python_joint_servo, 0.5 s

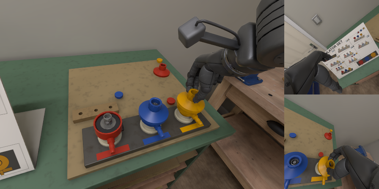R joints 128 65 -68 136 -90 115 -91, 385 -271 125, 0 0 -100, 91 -42 0, 22, tips 13 28 124, 24 64 125, 6 66 125, -10 43 56, -22 42 51. L joints 36 122 31 93 122 -99 19, 330 401 332, 0 0 -100, -100 0 0, 96, tips 15 12 123, 21 -106 124, 4 -106 125, -13 -107 122, -28 -104 102. Torso joints 130. Base. Head -22 30. Camera 204 -33 345, 66 -32 -68, -36 -93 9
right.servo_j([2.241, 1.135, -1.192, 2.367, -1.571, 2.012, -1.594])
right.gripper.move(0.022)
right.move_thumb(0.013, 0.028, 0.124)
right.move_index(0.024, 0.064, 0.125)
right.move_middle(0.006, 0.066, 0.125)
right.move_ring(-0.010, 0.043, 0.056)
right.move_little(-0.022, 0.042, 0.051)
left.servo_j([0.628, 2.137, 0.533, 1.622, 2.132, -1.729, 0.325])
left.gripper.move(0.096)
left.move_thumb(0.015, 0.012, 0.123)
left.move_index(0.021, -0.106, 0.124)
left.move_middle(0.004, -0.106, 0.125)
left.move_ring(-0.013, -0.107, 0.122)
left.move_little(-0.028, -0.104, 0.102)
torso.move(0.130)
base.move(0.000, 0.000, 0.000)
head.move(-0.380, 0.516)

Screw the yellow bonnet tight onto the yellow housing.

right.servo_j([2.787, 0.860, -1.941, 2.221, -1.308, 2.020, -0.808])
right.gripper.move(0.007)
right.move_thumb(0.016, 0.039, 0.121)
right.move_index(0.023, 0.058, 0.123)
right.move_middle(0.006, 0.057, 0.122)
right.move_little(-0.021, 0.041, 0.051)
left.servo_j([0.629, 2.136, 0.532, 1.622, 2.132, -1.729, 0.325])
head.move(-0.377, 0.516)
